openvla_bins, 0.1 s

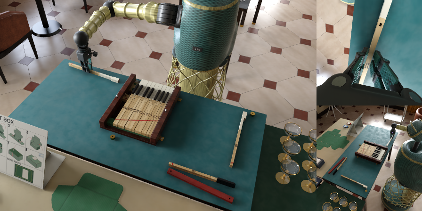R -461 -241 1885, -2 67 74, -42 67 -62, 18. Base. Camera 2050, 2 -68 -73

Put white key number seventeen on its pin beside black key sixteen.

128 128 128 128 128 128 0 128 128 128
